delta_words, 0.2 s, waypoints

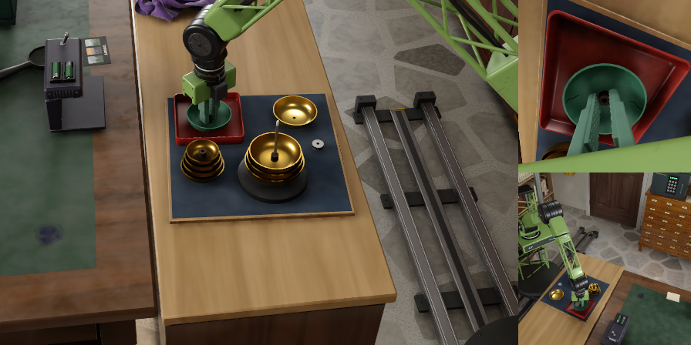R -47 1310 1426, 0 100 0, 78 0 63, 15. Camera 1332, 4 72 70, 100 -5 0

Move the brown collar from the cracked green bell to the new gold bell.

R up 12 close 3
